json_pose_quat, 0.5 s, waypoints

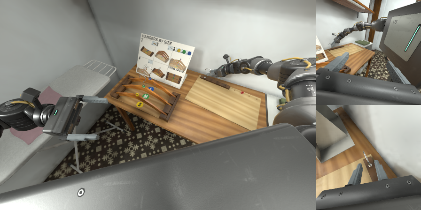R 669 -563 78, 62 35 -70, 49 -87 0, 36. L 300 131 347, -20 -97 -12, -98 21 -6, 110. Base. Camera 118 -15 644, 52 -12 -84, -22 -97 0
{"right": {"position": [0.669, -0.563, 0.078], "rotation": [0.099, -0.892, -0.235, -0.374], "gripper": 0.036}, "left": {"position": [0.300, 0.131, 0.347], "rotation": [0.501, 0.454, -0.596, 0.433], "gripper": 0.110}, "base": [0.000, 0.000, 0.000]}

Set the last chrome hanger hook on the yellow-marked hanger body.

{"right": {"position": [0.687, -0.552, 0.051], "rotation": [0.098, -0.892, -0.234, -0.375]}, "left": {"position": [0.299, 0.131, 0.347]}}
